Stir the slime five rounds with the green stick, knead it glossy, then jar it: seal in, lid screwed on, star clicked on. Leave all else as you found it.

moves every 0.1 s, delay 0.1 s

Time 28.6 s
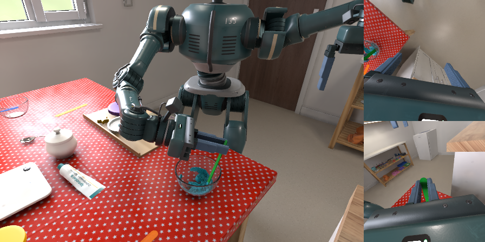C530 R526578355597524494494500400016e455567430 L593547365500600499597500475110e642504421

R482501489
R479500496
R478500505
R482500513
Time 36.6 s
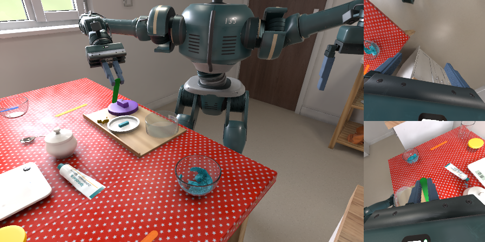C530 R448560413537565434412500452016e404523522 L593547365500600500597500475110e642504421

R454504537508518504500
R454507537508518503500 L498501500500500500464
R455510538509517502500 L490504499500503500500
R455512538509517502500 L479507498500506500500
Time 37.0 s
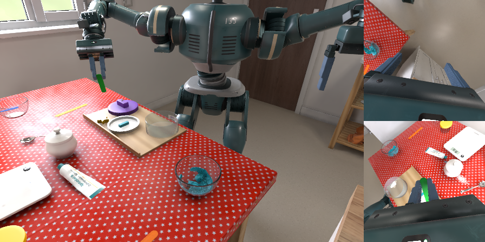C530 R429562428516574435403501477016e416509540 L593547365500600500597500474104e642504421

R456514538509518501500e524484522 L468511497500508500500
R456515538509518501500e521486518 L462514496500510500500
R456516539509518500500 L459515496500511500500
R457516539509518500500 L458515496500512500500
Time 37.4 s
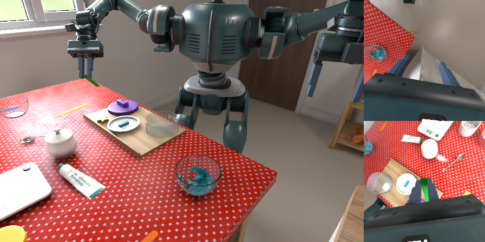C530 R411568444499582443400500502016e426503548 L579552364500600500593500462074e633502414

R458516539509518499500 L458515496500512500500e471496481
R458516539508518499500 L458516496500511500500e470497482
R458516539508517498500 L458515496500511501500e469499483
R458515540508517498500 L458515496499511501500
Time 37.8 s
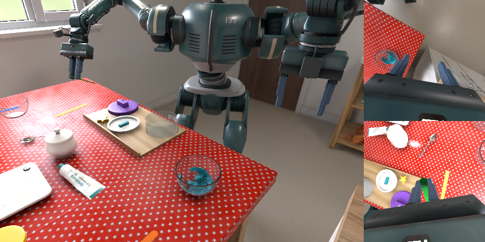C530 R393574461487588455404501528016e430499549 L561559363501600500585500447074e620501405

R459515540508518497500 L458515495499511500500
R459515540508518496500 L458515495500511500500
R459515539508518496500 L459515495500511500500
R459515539508518496500 L459515496499511500500e463506489
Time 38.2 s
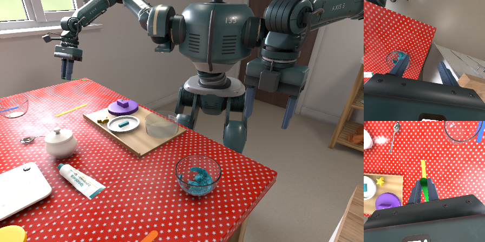C530 R375581477483594469414501552016e428498546 L543565361500600500575500434074e605503399

R460515539507518495500 L458516496499512500500e462507491
R461515539506517495500 L458515496500512500500e461510492
R461515539506517495500 L458515495500511501500e461512493
R461515539506518494500 L460516496500510501500
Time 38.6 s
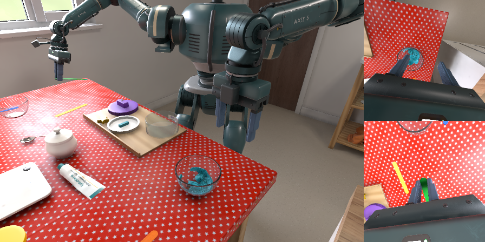C530 R358587494484597483430501572016e421502542 L525571359501600500563500422074e588507395

R461515538506518494500 L465519496499509500500
R461515538505517494500 L472521497499508500500
R463516537504516494500 L480524498500506500500
R467520533504515494500 L488527499500504500500
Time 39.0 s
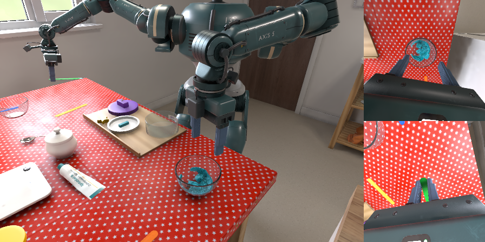C530 R342593510490599493451501587016e412512534 L512580358500600500552500415074e576515394

R477530522503511496500 L494526499
R488538511502506498500 L498521500e496508499
R495534504 L500512500
R498525501
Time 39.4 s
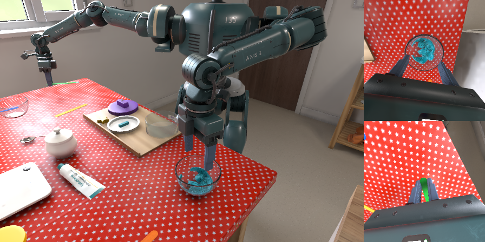C530 R334606518496600498464501593016e405524525 L509590358501600500550500414074e573519393

R500514500
R500508499
hold
R500501500
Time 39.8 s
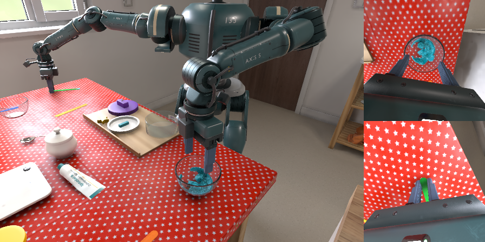C530 R334612518495600498464500593017e404526524 L509590358500600500550500414074e573519393

hold
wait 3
R500501501
hold
hold
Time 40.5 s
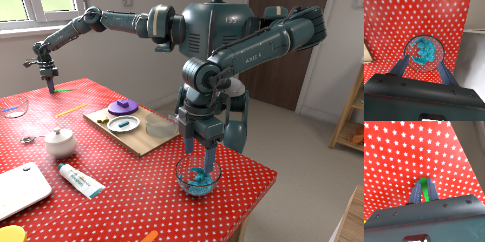C530 R334612518496600498464500593016e404526524 L509590358500600500550500414074e573519393

hold
R500500500500500501522
hold
hold
hold
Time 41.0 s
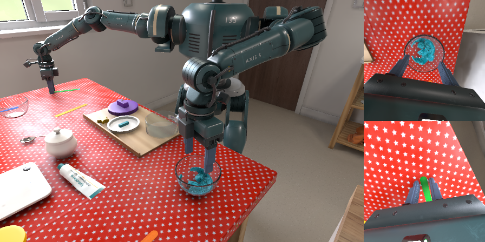C530 R334612518495600498464500593035e404526524 L509590358500600500550500414074e573519393

hold
hold
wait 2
L500504500
L501512501
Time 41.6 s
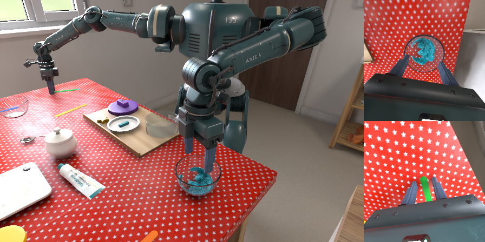C530 R334612518495600498464500593039e404526524 L509590358500600500550500414074e573519393

R500496500 L501520501
R500487500 L501524501
R502476499 L500523501
R506468498500500499500e508484514 L500521500
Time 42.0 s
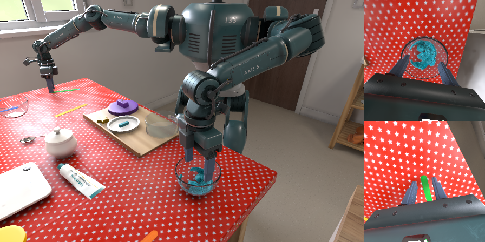C530 R334607518495600498464500593038e405523526 L509599358500600500550500414074e573524393

R511464496 L500517500
R517463492500500498500 L501514500
R523462490 L500509500
R527462488501500497500
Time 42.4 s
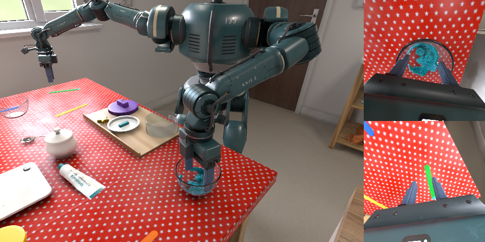C530 R341591515496600499463500593038e411512533 L510605358500600500551500414074e572528393

R526465488 L500501500
R522472490500500497500
R515481493
R507492497
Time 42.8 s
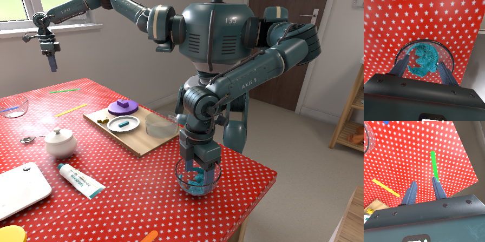C530 R350579511499600500463500593038e417502536 L509605358500600500551500414074e572528393

R502499499500500499500
hold
R500500500
L500503500
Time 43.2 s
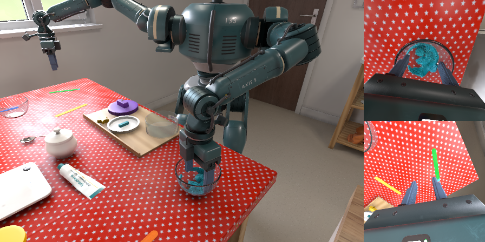C530 R350579511500600500463500593038e417502536 L509605358500600500551500414074e572528393

L500507500e498500501
L500510500500500500490
L500512500500500500490
L500513500500500500490
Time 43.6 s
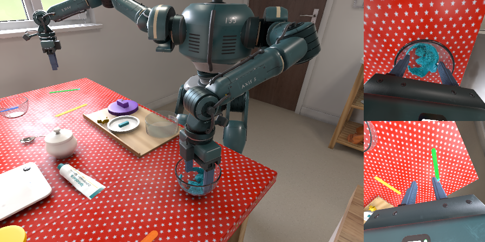C530 R350579511500600500463500593038e417502537 L509608358500600500551500414063e572528393

L500507501500500500486
L500507501500500500490
L499503500500500501483
L500502500500500501490
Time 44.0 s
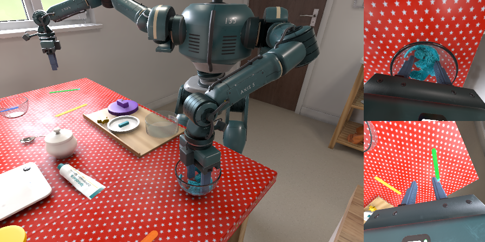C530 R350578511500600500463500593038e417502537 L510609358500600499551499414050e572529393

L500502500501500500490
L499501501501500500490
L499501501500501500490
L499501501500501500490
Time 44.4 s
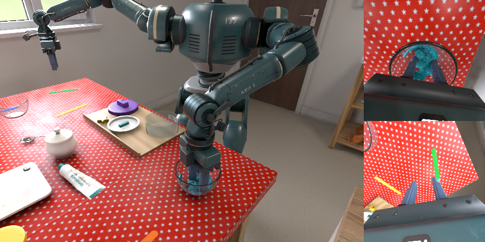C530 R350578511500600500463500593038e417502537 L510610358500600500551500414037e572530393

L500501500500500500490
L499501501501500500490
L500501500
hold
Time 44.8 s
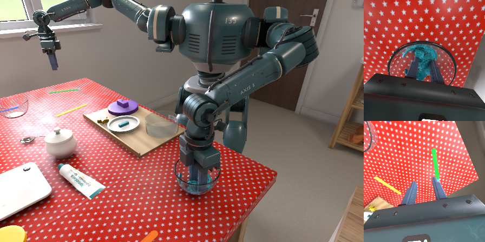C530 R350578511500600500463500593038e417502537 L509610358500600500550500414027e571530393

hold
L500501500500500501490
hold
L499501501500500500497
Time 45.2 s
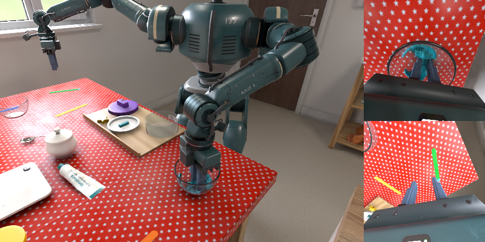C530 R350578511500600500463500593038e417502537 L510610358500600500550500414015e572530393

hold
L500501501500500500497
L500501500
L500500500500500500516
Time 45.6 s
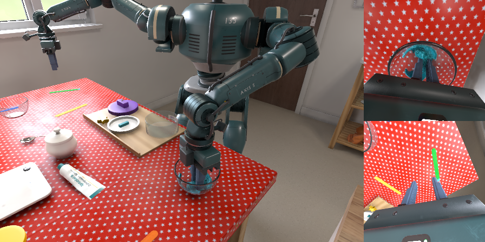C530 R350578511500600500463500593038e417502537 L510610358500600499550500414010e572530393

L500499500
L500494500500505500529
L500487500500513500500
L499483500501527500526
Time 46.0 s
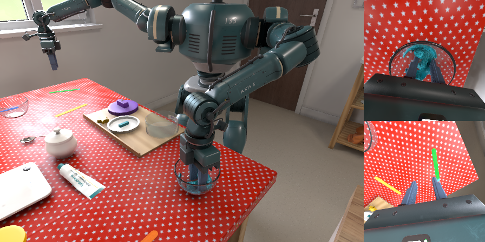C530 R350578511500600500463500593038e417502537 L509607358500600500543500410039e572528393

L500484500501544500500e504493500
Re500502502 L500489499500556500514e503496500
L500495499500560500500e502499500
L500500501500561499500
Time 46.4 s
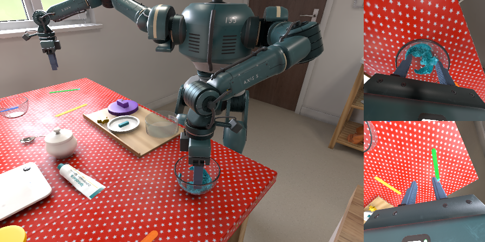C530 R350578511500600500463500593038e417503537 L509602358499600500471500404062e574527392

L500501500500561499500
L500505500500550500500
L500509500500532500500
L500512500500515500512e496504500
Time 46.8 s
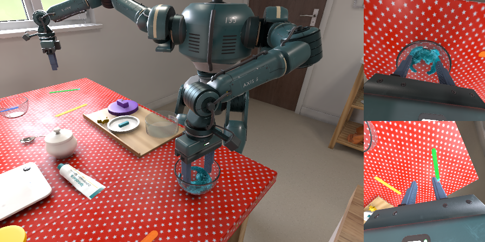C530 R350578511500600500463500593038e417502537 L510604358500600500416500445062e574531392

L500511500500505500500e496503500
L500509500500501500500
L500509501500500500492
L500511501501500500490
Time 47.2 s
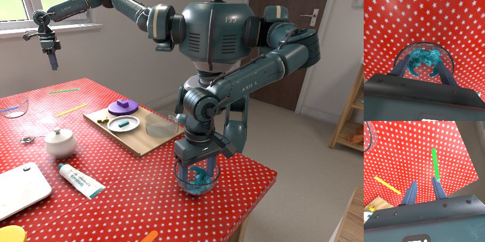C530 R350578511500600500463500593038e417502537 L509606358500600500414499450068e573531392

L501512501501500500490
L502507501500500499490
L502506500500499499490
L500504500500499500490
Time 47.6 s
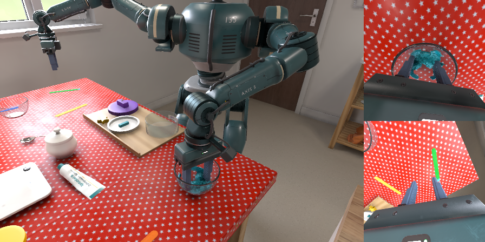C530 R350579511500600500463500593038e417502537 L509609358500600500413500450048e573533392

L500503500500499500490
L501503500500500500490
L501502500500500500490
L501502500500499500492
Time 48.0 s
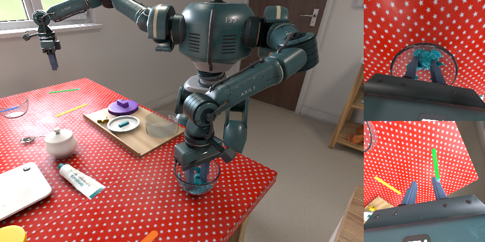C530 R350578511500600500463500593038e417502537 L509609358499600500413499450029e573533392

hold
hold
hold
L501502500501500499490
L501502500501500499490
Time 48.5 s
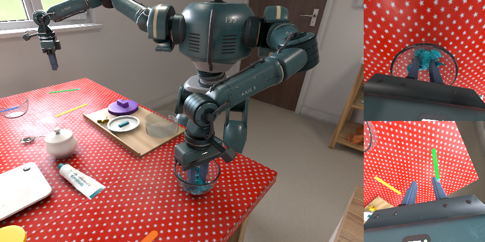C530 R350578511500600500463500593038e417502537 L509609358499600500414499449020e573533392

L500502500500500500497
hold
L501502500500499500497
hold
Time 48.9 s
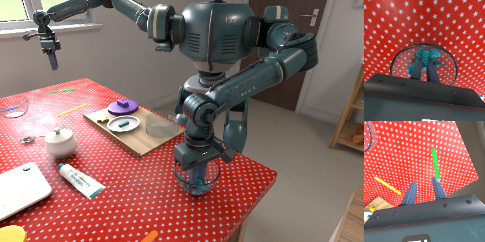C530 R350578511500600500463500593038e417502537 L509610358500600500413500450011e573533392

L501501500500499500516
L501500500
L500495500500503500524
L500488500500510500500
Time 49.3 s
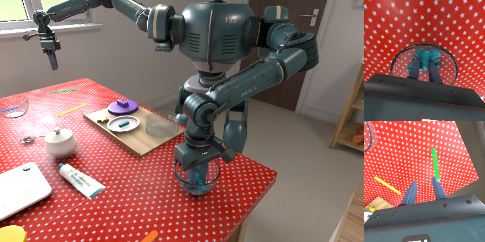C530 R350578511500600500463500593038e417502537 L509609358500600500414500450030e573533392

L500483500500521500521
L500484500500535499500
L500490500500544499513e499494500
L500497500501545500500
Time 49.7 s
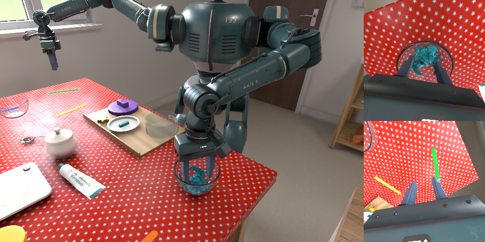C530 R350578511500600500463500593038e417502537 L510603358500600500401500486060e574530392

L500503500501534500500
L500509500500517500500
L500511500500505500512
L500511501
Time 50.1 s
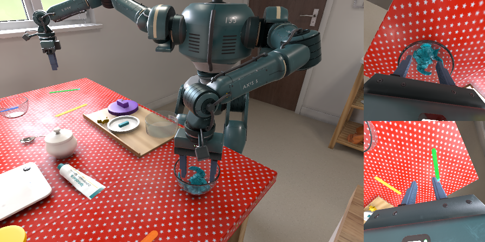C530 R350578511500600500463500593038e417502537 L509605358500600500403500525067e574532392

L500510500500500500491
L500512500
L500512501500500500482
L500506500
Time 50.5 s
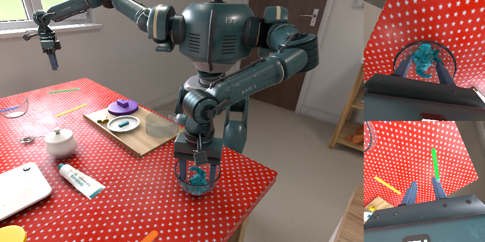C530 R350579511500600500463500593038e417502537 L509608358500600500403500526057e573534392

L500504500500499500490
L500503500501499500490
L500502500500500500490
L500502500500500500490
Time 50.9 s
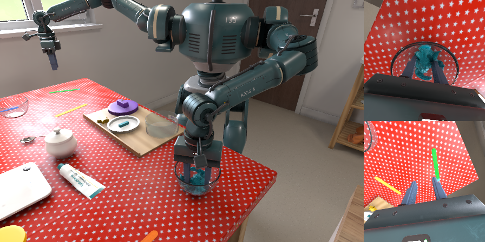C530 R350578511500600500463500593038e417502537 L509610358500600500403500525035e573535392

L500502500500500500490
hold
hold
hold
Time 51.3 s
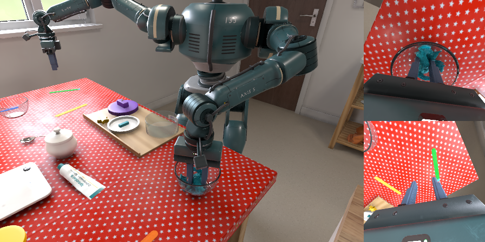C530 R350578511500600500463500593038e417502537 L509610358500600500403501525024e573535392

L500501500500500500490
L500501500500500500490
L500502500500500501497
hold
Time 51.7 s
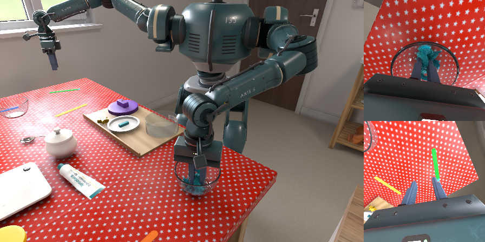C530 R350578511500600500463500593038e417502537 L509610358501600500403501526013e573535392

L500502500501499500497
hold
L500502500500500500500
hold
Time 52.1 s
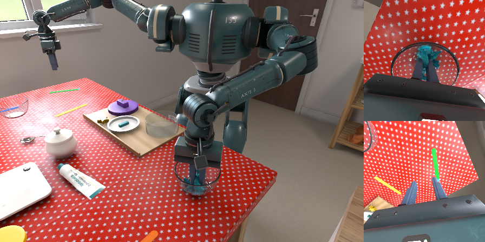C530 R350578511500600500463500593038e417502537 L509610358500600500403500525010e573535392

L500501500
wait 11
L500502500500500500503
hold
hold
hold
L500501500501500500503
L500501500501500500503
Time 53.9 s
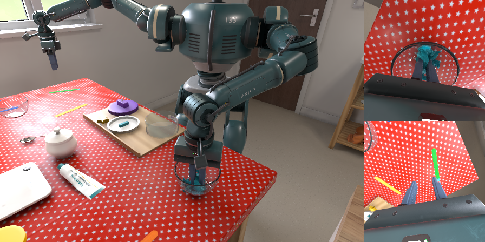C530 R350578511500600500463500593038e417502537 L509610358500600500403500526012e573535392

L500502500500500500497
hold
hold
hold
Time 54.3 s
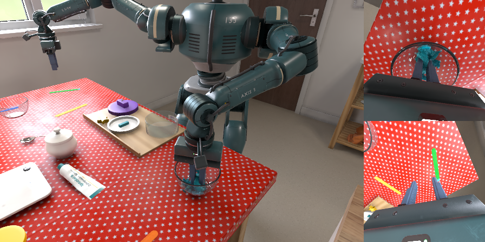C530 R350578511500600500463500593038e417502537 L509610358500600500403500526010e573535392

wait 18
L500500500500499500516
L500498500500499500530
L500490500
Re500500500 L500480500500497500500e502486500
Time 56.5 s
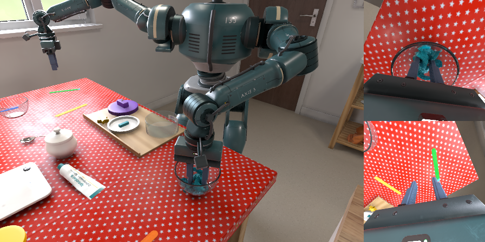C530 R350578511500600500463500593038e417503537 L510608358500600500403500525034e574534392

L500474500500483500500e502481500
L500475500500466500494e501483500
L500481500500451500500e500489500
L500488500500443501482e501491500
